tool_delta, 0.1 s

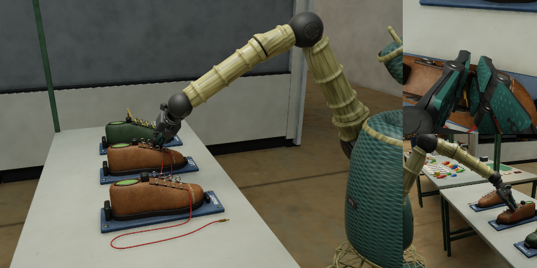R -178 484 1237, -44 75 50, 90 35 27, 12. Camera 1426, 0 35 94, 100 1 0

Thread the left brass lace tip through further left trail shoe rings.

R501500503499500501488
